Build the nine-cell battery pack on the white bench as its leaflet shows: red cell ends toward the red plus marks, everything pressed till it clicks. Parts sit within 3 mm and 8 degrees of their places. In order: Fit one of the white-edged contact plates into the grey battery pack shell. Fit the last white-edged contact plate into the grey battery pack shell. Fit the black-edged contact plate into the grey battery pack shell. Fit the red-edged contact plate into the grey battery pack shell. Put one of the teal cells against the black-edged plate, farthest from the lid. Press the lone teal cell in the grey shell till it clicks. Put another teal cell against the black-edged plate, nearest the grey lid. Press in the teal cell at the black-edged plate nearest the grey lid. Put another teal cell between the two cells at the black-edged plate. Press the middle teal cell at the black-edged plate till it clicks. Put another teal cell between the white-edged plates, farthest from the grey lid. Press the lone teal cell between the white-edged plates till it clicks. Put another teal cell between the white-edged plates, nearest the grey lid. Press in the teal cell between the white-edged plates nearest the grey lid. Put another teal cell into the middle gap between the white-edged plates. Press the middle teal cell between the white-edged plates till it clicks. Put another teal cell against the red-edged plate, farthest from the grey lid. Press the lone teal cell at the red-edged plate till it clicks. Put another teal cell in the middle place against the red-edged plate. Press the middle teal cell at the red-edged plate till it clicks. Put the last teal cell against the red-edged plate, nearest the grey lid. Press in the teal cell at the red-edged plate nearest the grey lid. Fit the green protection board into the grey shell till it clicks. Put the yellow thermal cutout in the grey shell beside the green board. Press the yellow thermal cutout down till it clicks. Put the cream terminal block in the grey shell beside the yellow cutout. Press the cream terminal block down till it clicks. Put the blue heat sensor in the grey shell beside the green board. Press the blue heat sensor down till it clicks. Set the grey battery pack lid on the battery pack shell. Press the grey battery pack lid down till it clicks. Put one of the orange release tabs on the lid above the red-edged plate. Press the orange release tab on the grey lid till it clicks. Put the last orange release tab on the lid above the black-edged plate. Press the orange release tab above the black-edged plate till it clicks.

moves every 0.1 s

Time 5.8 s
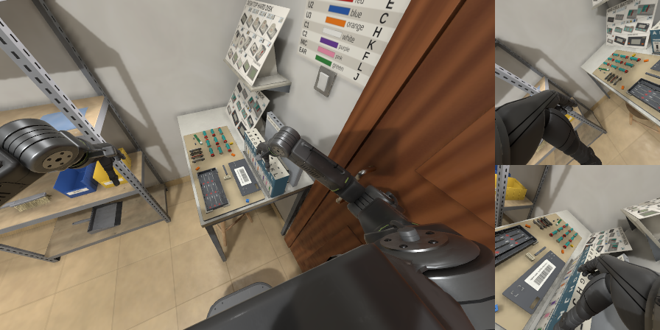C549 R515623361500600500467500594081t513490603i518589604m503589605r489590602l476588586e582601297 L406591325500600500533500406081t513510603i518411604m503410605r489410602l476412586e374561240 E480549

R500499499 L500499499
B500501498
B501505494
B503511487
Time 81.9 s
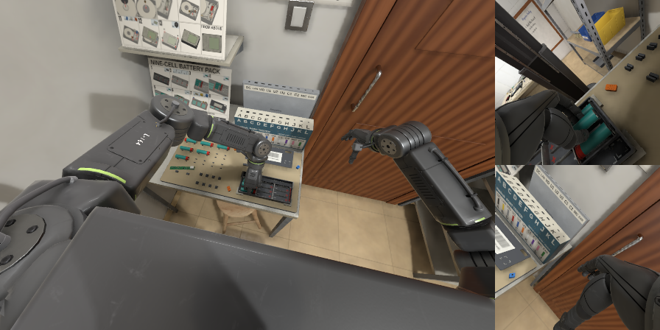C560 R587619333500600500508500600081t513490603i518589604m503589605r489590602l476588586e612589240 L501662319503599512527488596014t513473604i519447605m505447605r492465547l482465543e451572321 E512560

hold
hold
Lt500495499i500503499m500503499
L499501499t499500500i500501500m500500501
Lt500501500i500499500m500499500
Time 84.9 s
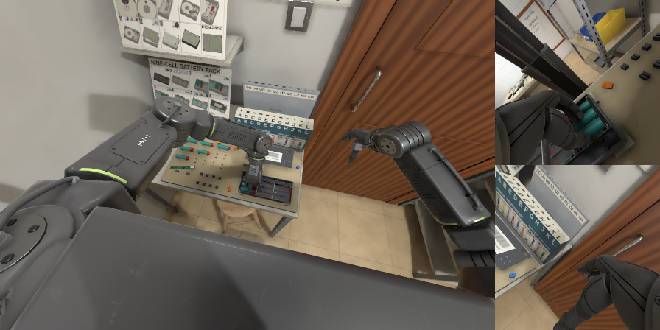C560 R587619333500600500508500600081t513490603i518589604m503589605r489590602l476588586e612589241 L501662323502599511525489596021t513478605i520444605m505443605r492466555l482467550e452573321 E512560

L499495502502499499500t500505500i500493501m500494501
L498487503504495499500t500505500i500492501m500493501e492486505
L494484507510484498500i500492500m500493501e480479507
L489484512517471498500i500499500m500498500e470475507
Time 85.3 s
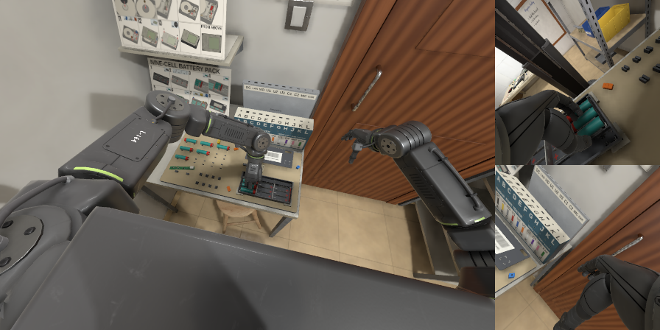C560 R587620333500600500508500600081t513490603i518589604m503589605r489590602l476588586e612589240 L500658324502598517517483597034t513483605i520436606m505436606r492466555l482467550e449570321 E512560

L484490518524459500500i500502500m500501500e470474506
L483495522527451502500
L483498525526446506500e483484502
L483500528524443508500e491491501
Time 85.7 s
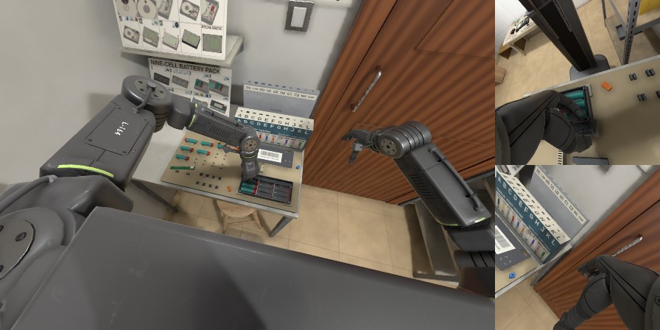C560 R587620333500600500508500600081t513490603i518589604m503589605r489590602l476588586e613589240 L495657332483590541470456585033t513483605i520438606m505438606r492466555l482467550e442562324 E512560

L483500530520441510500
L482500532516440511500
L482500535511438510500
L480500536506437507500
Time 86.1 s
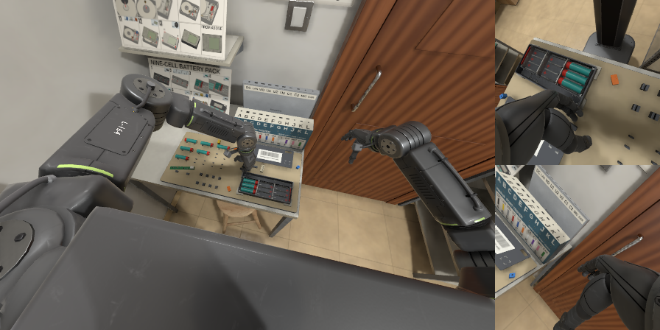C560 R587620333500600500508500600081t513490603i518589604m503589605r489590602l476588586e612589240 L489657342448579532433439543033t513483605i520438606m505438606r492466555l482467550e441562324 E512560

L479499538502436502500e497507498
L476499538500437497500e490507497
L475498537501438490500e480506497
L474498536503439484500e468505494
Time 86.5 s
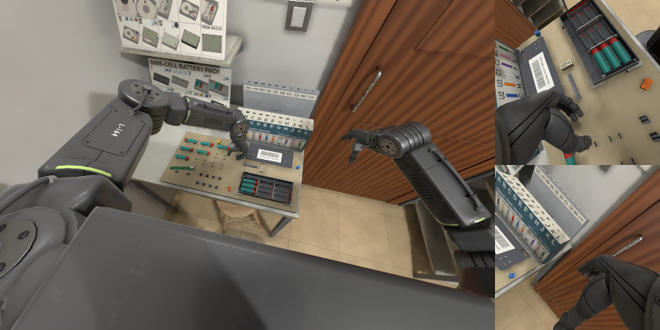C560 R587620333500600500508500600081t513490603i518589604m503589605r489590602l476588586e612589240 L482657353442581493419442490033t513483605i520438606m505438606r492466555l482467550e439564323 E512560

L473498535508440480500e461502493
L472498533512442477500e455498490
L473498531518444477500
L474498528522445477500
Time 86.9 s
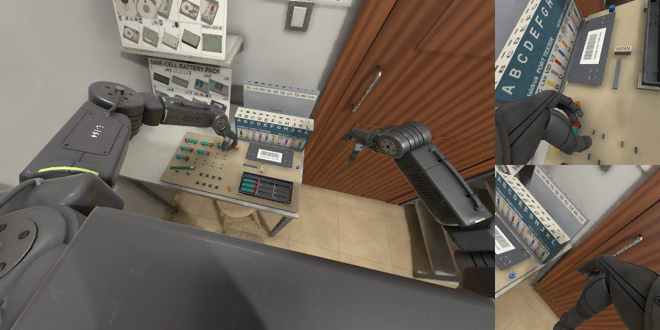C560 R587619333500600500508500600081t513490603i518589604m503589605r489590602l476588586e613589240 L475657364473594478433465435033t513483605i520438606m505438606r492466555l482467550e426563320 E512560

L477498523524450480500
L481499519524455482500
L487504514521466487500
L492508510517476491500
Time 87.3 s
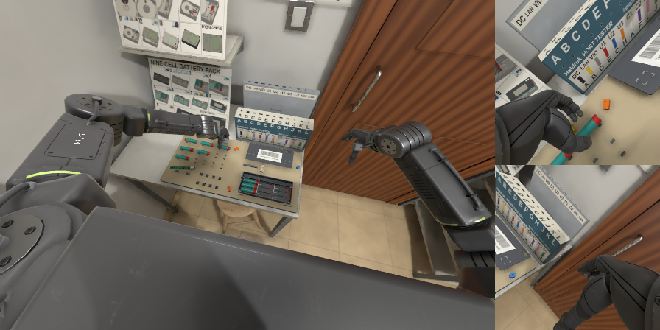C560 R587619333500600500508500600081t513490603i518589604m503589605r489590602l476588586e613589240 L470658370497600493467493406033t513483605i520438606m505438606r492466555l482467550e415566316 E512560

L496508506
L498506502506494498500
hold
hold
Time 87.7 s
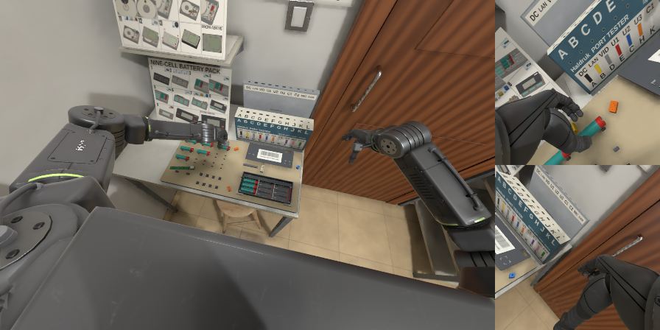C560 R587619333500600500508500600081t513490603i518589604m503589605r489590602l476588586e612589240 L469660372500600500474500403033t513483605i520438606m505438606r492466555l482467550e413571313 E512560

L500499499
hold
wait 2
L500510499t500494500i500507500m500506500
L500520499500499500500
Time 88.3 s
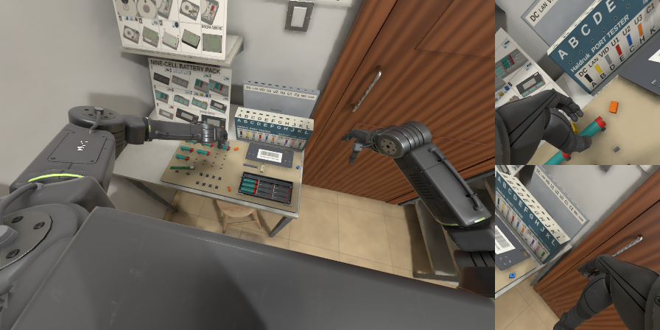C560 R587619333500600500508500600081t513490603i518589604m503589605r489590602l476588586e612589240 L469660372500600500474500403030t513482605i520440606m505439606r492466555l482467550e413572313 E512560

L499523499t500495500i500507500m500506500
L499518499t500495500i500507500m500506500
L500510499t500495500i500507500m500506500
Lt500495499m500506499
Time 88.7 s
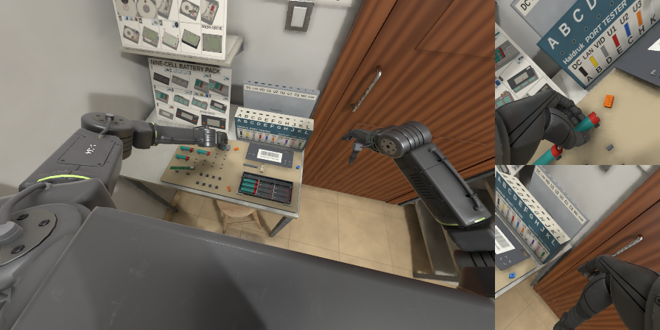C560 R587619333500600500508500600081t513490603i518589604m503589605r489590602l476588586e612589240 L469666372500600500475500403016t513476605i520448606m505447606r492466555l482467550e416576313 E512560

Lt500500499i500501499m500506499
Lt500494498i499505498m500502498
Lt501489498i499507498m500504498r500500498l500500498
Lt501485496i499509497m500505497l501500498
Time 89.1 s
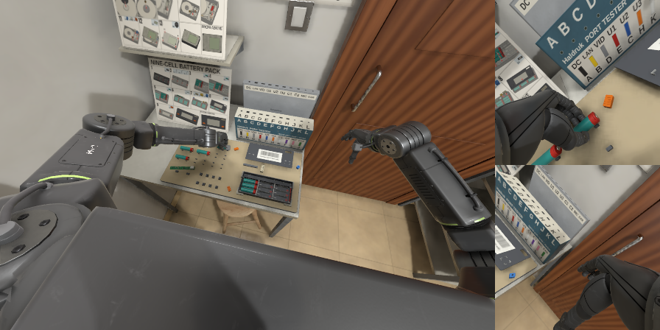C560 R587620333500600500508500600081t513490603i518589604m503589605r489590602l476588586e612589240 L469666372500600500475500403014t512476605i520449606m505449605r492466554l482467549e416576313 E512560

L499500498r500500497
L499498498l501499498
L500489497r500500498
L503479494
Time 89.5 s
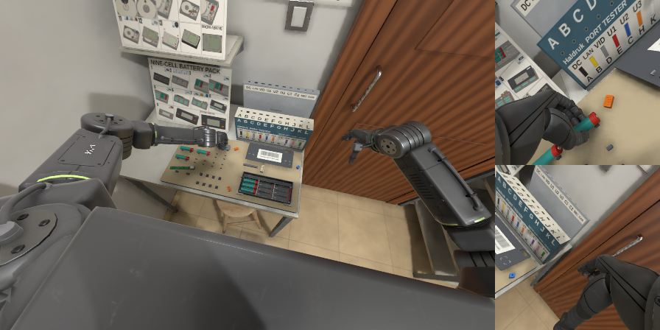C560 R587620333500600500508500600081t513490603i518589604m503589605r489590602l476588586e612589240 L469666372500600500475500403013t513475604i521449606m506449605r492466552l483466547e416576313 E512560

L516471479497500501500r500500498l500500498e494482504
L530471461494500501500e499483506
L545479441490501502500e508490508
L554489429488501503500t503487497m499506498r500500498l500500498e518499509
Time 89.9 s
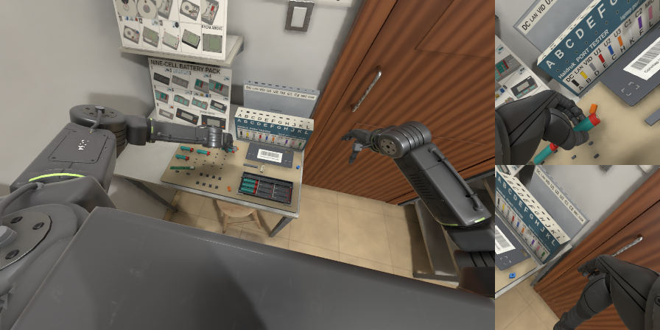C560 R587619333500600500508500600081t513490603i518589604m503589605r489590602l476588586e613589240 L479657360499600494475494403013t512475604i521450606m506448605r492466550l482466545e414571314 E512560

L560495422487501503500e528507510
L562498419487500504500e537514510
L563499418487500504500t503486496r500499499l500499499e544516510
L562499418487500503500e550519508
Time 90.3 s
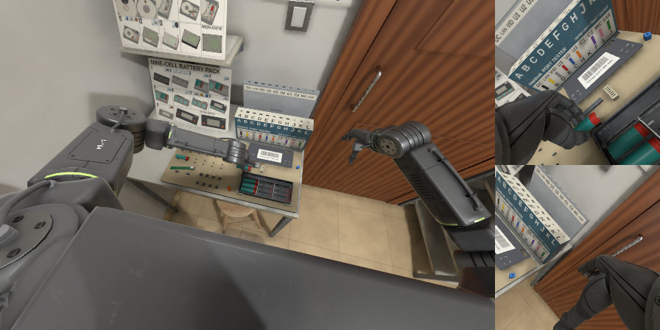C560 R587620333500600500508500600081t513490603i518589604m503589605r489590602l476588586e612589240 L497657335495598481476480405013t513476605i521450606m505449605r492466548l482466543e423574316 E512560

L560500421487501503500e554518506
L555501427488501503500e558510507
L543504442490501502500t502486496r499499499e551507504
L529508459493500502500e538507501
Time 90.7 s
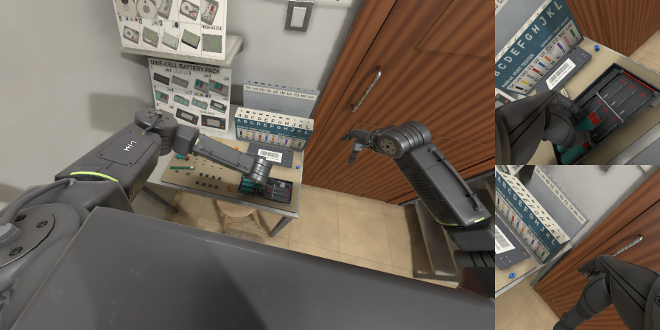C560 R587620333500600500508500600081t513490603i518589604m503589605r489590602l476588586e612589240 L513658313492595470476469408013t513475605i521450606m505449605r491465548l482465543e440579318 E512560

L516507477e522506499
hold
hold
hold
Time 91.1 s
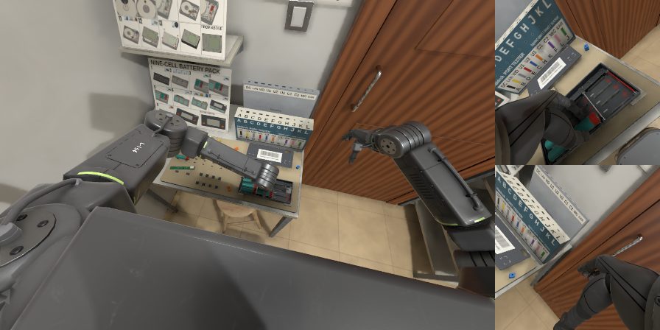C560 R587619333500600500508500600081t513490603i518589604m503589605r489590602l476588586e612589240 L516659309491594467477466409013t513475605i521450606m505449605r491465547l482465543e445580318 E512560

hold
hold
L500504501
L500507503500499501500
L500510504
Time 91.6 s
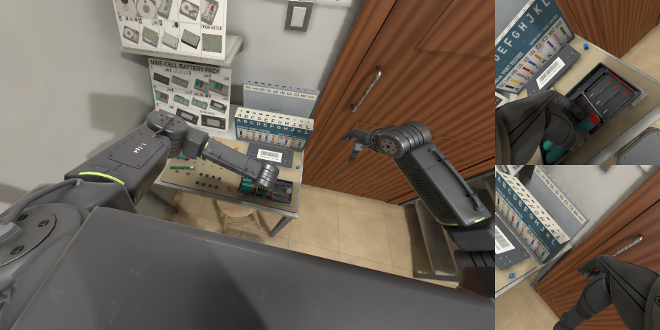C560 R587619333500600500508500600081t513490603i518589604m503589605r489590602l476588586e612589240 L516660310491594467477466409013t513475605i521450606m505449605r491465547l482465543e446581318 E512560

L500509502
L499506501
hold
hold
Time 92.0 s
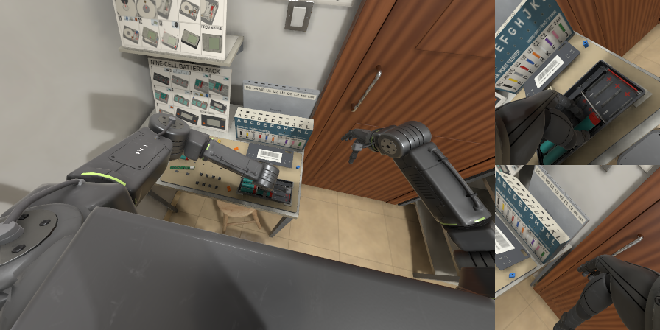C560 R587620333500600500508500600081t513490603i518589604m503589605r489590602l476588586e612589240 L516663311490594467478466409013t513475605i521450606m505449605r491465547l482465543e447582317 E512560

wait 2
L499500499t501493498i499504499m500502499
L499501499t500501500i500501500m500501500
Li500499500m500499500
Lt500501500i500498500m500498500
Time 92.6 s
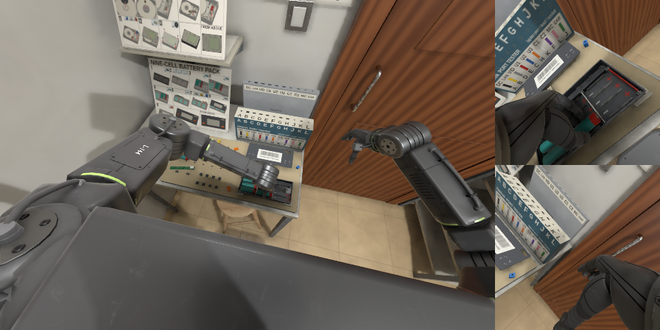C560 R587620333500600500508500600081t513490603i518589604m503589605r489590602l476588586e612589240 L516663310490594467478466409016t513478605i521449606m505448606r491465547l482465543e447582317 E512560

Lt500501500i500497500m500497500
L499498499t500502500i500497500m500497500
L499495499t500505500i500493500m500494500r500500501l500500501
L499491500t500503500i499494500r500501505l500501504
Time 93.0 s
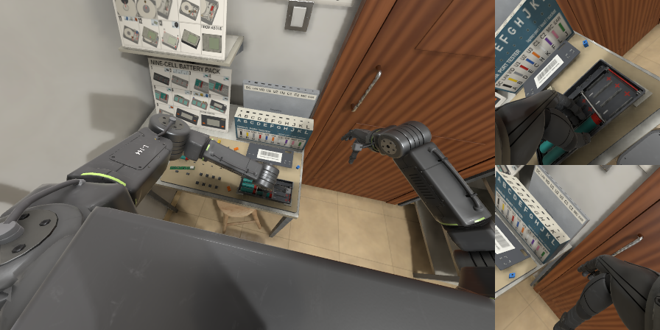C560 R587620333500600500508500600081t513490603i518589604m503589605r489590602l476588586e612589240 L516663310490594467478466409023t513480605i521444606m505444605r491465547l482465543e447582317 E512560

L499492500r500500504
Lr500501502l500501502
Lr500500502l500500501
L499499499l500500501
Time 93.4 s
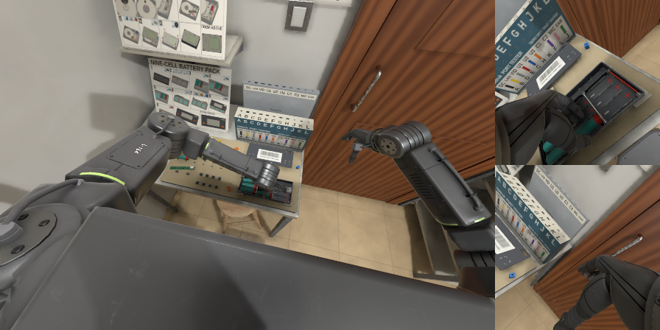C560 R587620333500600500508500600081t513490603i518589604m503589605r489590602l476588586e612589240 L516661311491594467478466409028t513481605i520440606m505441605r491466552l481466547e446581318 E512560

Lr500500503
Lr500500502l501500501
L499499498l501500501
L498497494r500500501e501495502
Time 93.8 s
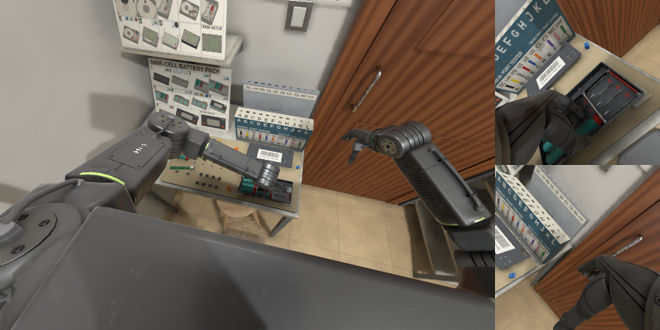C560 R587620333500600500508500600081t513490603i518589604m503589605r489590602l476588586e612589240 L516661310490594467478466409028t513481605i520440606m505441605r491465554l482466548e446581318 E512560

L496495489500500499500l500500501e501493503
L495496485500501499500r500501501e502491504
L495499484e502494503
L496504487e503498501
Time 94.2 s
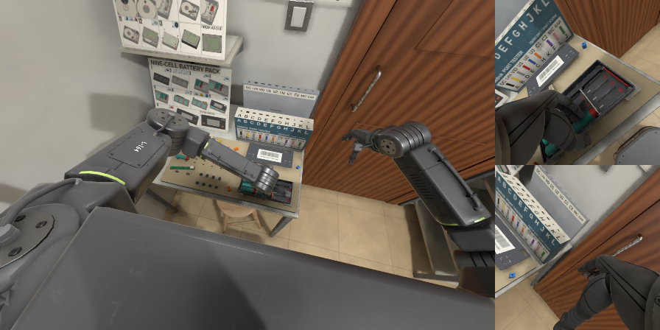C560 R587620333500600500508500600081t513490603i518589604m503589605r489590602l476588586e612589240 L515660306491594467477466409028t513481605i520440606m505441605r491466556l482466549e447579319 E512560

L498506493e502501500
Le502502499
L498506497i500501500
hold
hold
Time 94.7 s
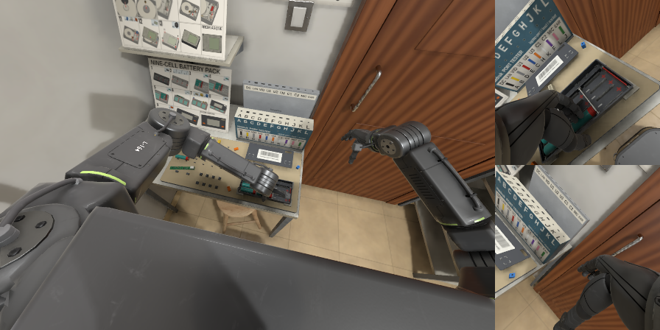C560 R587620333500600500508500600081t513490603i518589604m503589605r489590602l476588586e612589240 L515661306492594468476467409027t513481605i520442605m505441605r491466556l482466549e447579319 E512560

Lt500499499i500499500
L498504496
L498503496t500502500i500497500m500497500
L496496498i500496501m500496500
L492488502i500495501m500496500
L477486517497500500500t500501500
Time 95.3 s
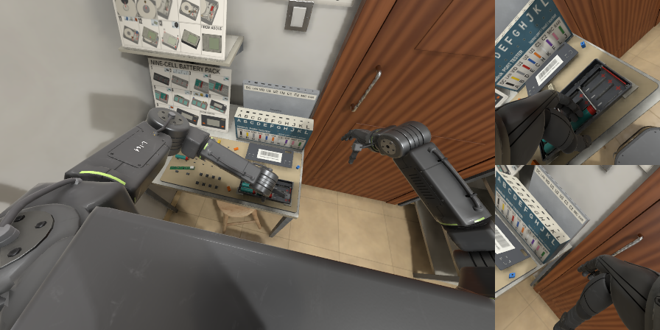C560 R587620333500600500508500600081t513490603i518589604m503589605r489590602l476588586e612589240 L514660306491594467476466409032t513482605i520438605m505438605r491466556l482466549e446578319 E512560

L461488533496500501500i500499500m501500500e461476506
L444493547495500501500i500501500m500501500e448473503
L434497555495500501500e444472499
L430498560e443474494
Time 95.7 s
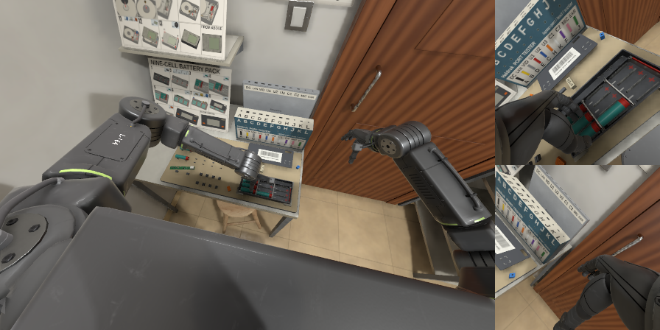C560 R587620333500600500508500600081t513490603i518589604m503589605r489590602l476588586e612589240 L501657318490592463477462411032t513483605i520437606m505438605r491466556l482466549e432571320 E512560

L428499561i500501500e448476491
L427499561500500500500
L427498561503500499500
L426498561506500499500
